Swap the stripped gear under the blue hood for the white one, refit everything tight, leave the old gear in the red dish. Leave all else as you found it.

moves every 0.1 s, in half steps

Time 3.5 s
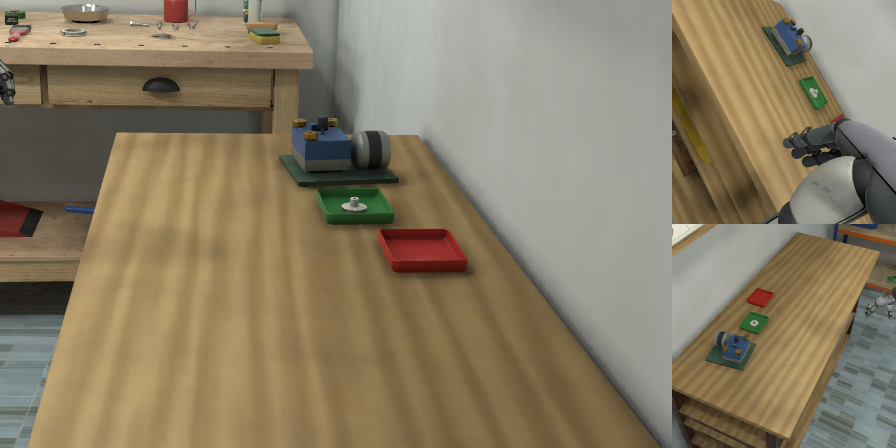C520 R372586605500600500591500542081t513490603i518589604m503590605r489590602e301594585

R499498502
hold
Re507504498
Re512508495
R501498502e519514493
R501496502e523516492
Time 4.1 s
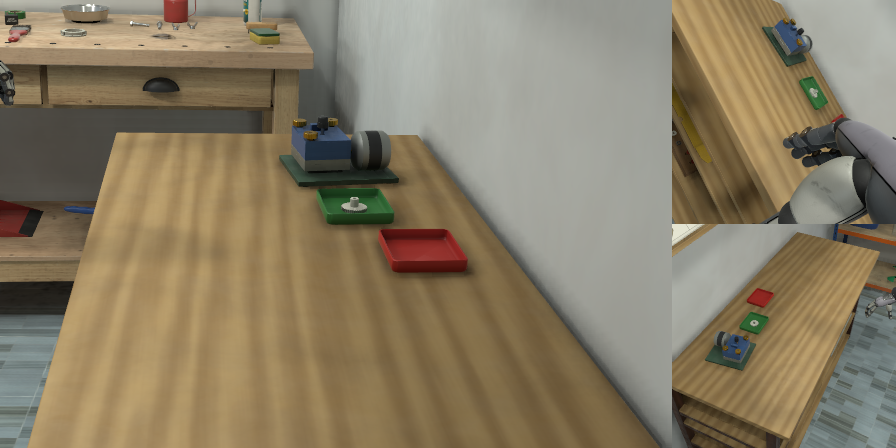C520 R372586605500600500591500542081t513490603i518589604m503590605r489590602e302596585

Re525518493
Re525518493
Re525518493
R499500502e523518494
Re520516496
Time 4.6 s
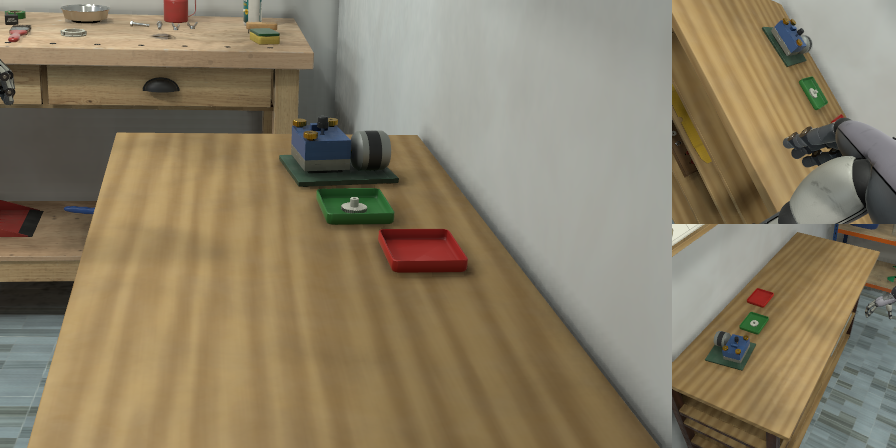C520 R372586605500600500591500542081t513490603i518589604m503590605r489590602e308600583

Re514512496
hold
hold
hold
hold
B500499502
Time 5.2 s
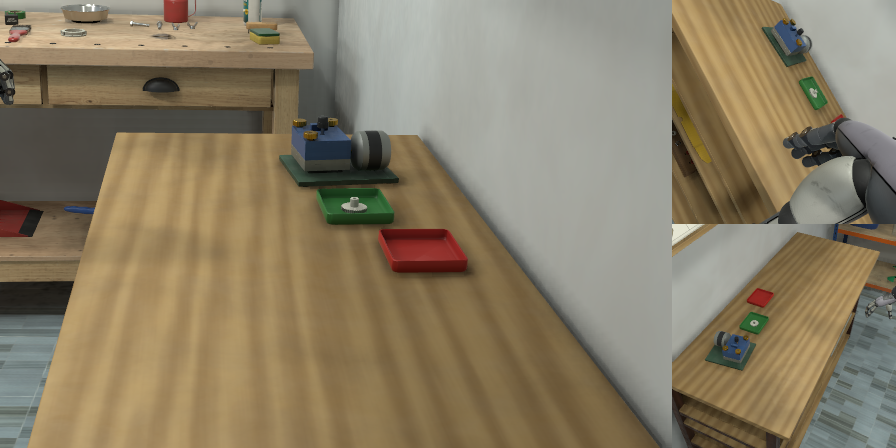C520 R372586605500600500591500542081t513490603i518589604m503590605r489590602e310601583

B501497509
B502493518
B504489527
B505486535
B506483543
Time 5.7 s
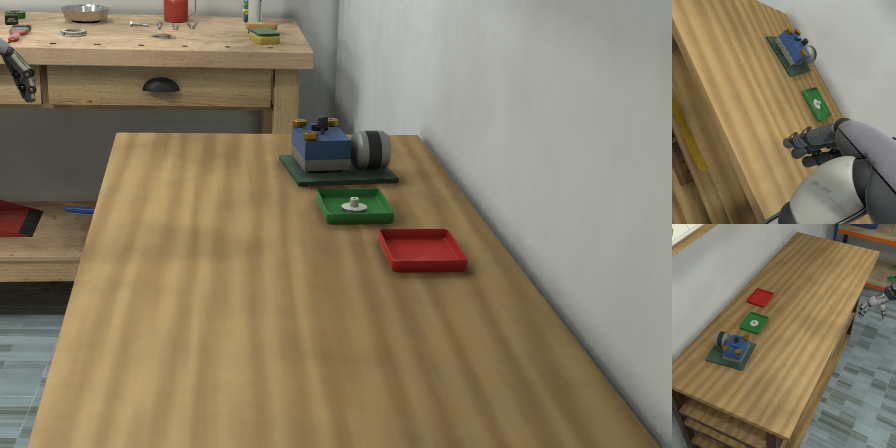C520 R380586610500600500588500548081t513490603i518589604m503590605r489590602e320601583

R501500504 B507480551
B508477558
B509475564
B510473570
B511471575
